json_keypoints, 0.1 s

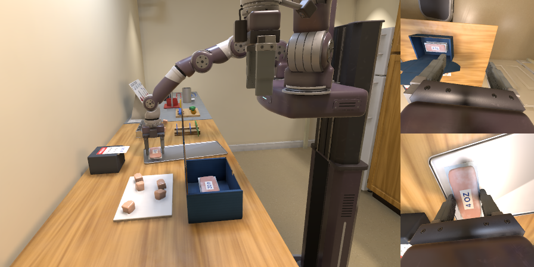R 591 -129 21, 1 0 -100, -98 -20 -1, 58. L 247 439 367, 0 0 -100, 0 100 0, 94. Base. Camera 341 926 423, 4 -96 -29, -100 -3 -4
{"right": {"points": [590.1, -129.1, 140.9, 629.3, -121.4, 21.3, 553.3, -136.9, 20.5]}, "left": {"points": [247.5, 439.1, 487.3, 247.5, 496.3, 367.4, 247.4, 382.3, 367.2]}, "base": [0.0, 0.0, 0.000]}

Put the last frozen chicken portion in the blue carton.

{"right": {"points": [586.1, -127.2, 170.8, 623.4, -119.8, 51.2, 551.3, -134.5, 50.4]}, "left": {"points": [247.6, 439.1, 487.3, 247.6, 496.3, 367.5, 247.5, 382.3, 367.2]}}
